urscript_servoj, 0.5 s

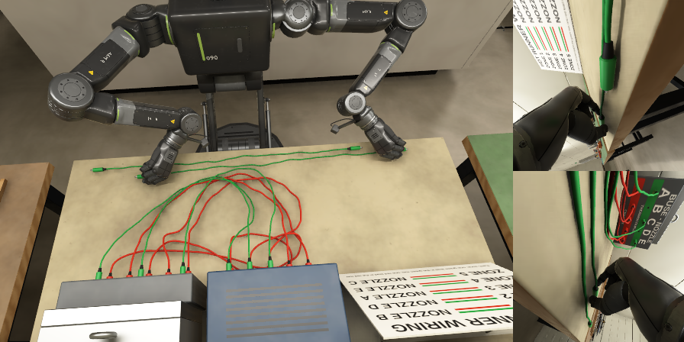R joints 103 30 -129 129 40 -115 81, 400 -269 10, 4 -84 -54, 100 4 0, 11, tips 14 28 124, 15 65 125, 7 43 74, -10 40 66, -21 39 59. L joints 56 89 -80 129 6 -84 42, 365 533 11, -4 84 -54, -100 -4 1, 11, tips 15 -29 124, 15 -65 125, 6 -44 74, -10 -40 66, -21 -39 60. Torso joints 246. Base. Camera 881 63 887, -47 1 -88, 6 100 -2
servoj([1.7953, 0.5193, -2.2577, 2.2574, 0.6926, -2.0125, 1.4159]) # right
rq_move(226) # right
set_thumb([0.014, 0.028, 0.124]) # right
set_index([0.015, 0.065, 0.125]) # right
set_middle([0.007, 0.043, 0.074]) # right
set_ring([-0.010, 0.040, 0.066]) # right
set_little([-0.021, 0.039, 0.059]) # right
servoj([0.9702, 1.5620, -1.3988, 2.2538, 0.1030, -1.4620, 0.7406]) # left
rq_move(227) # left
set_thumb([0.015, -0.029, 0.124]) # left
set_index([0.015, -0.065, 0.125]) # left
set_middle([0.006, -0.044, 0.074]) # left
set_ring([-0.010, -0.040, 0.066]) # left
set_little([-0.021, -0.039, 0.060]) # left
set_torso([0.246])
set_base([0.000, 0.000, 0.0000])

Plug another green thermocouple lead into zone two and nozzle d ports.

servoj([1.7923, 0.5206, -2.2602, 2.2548, 0.6892, -2.0067, 1.4152]) # right
rq_move(250) # right
set_thumb([0.015, 0.035, 0.125]) # right
set_index([0.016, 0.058, 0.126]) # right
set_middle([0.006, 0.043, 0.074]) # right
set_little([-0.022, 0.039, 0.060]) # right
servoj([0.9678, 1.5625, -1.4007, 2.2520, 0.0990, -1.4586, 0.7449]) # left
rq_move(249) # left
set_thumb([0.015, -0.034, 0.124]) # left
set_index([0.016, -0.057, 0.126]) # left
set_little([-0.022, -0.039, 0.059]) # left
set_base([0.000, 0.000, 0.0001])
